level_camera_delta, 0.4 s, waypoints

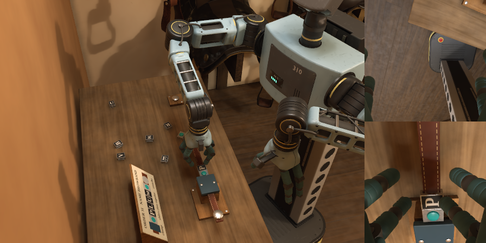R 38 985 837, 0 100 0, 99 0 16, 49, tips 19 -33 131, 19 32 131, -19 24 134, -19 -24 133. L 233 803 611, 0 100 0, -54 0 84, 112, tips 19 66 131, 19 -66 131, -19 -66 131, -19 66 131. Base. Camera 1071, -1 70 72, 100 1 0

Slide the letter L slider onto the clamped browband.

R401490606501560500495t500503500i500498500m500508499r500494498 L499499502500500500500 B500500500
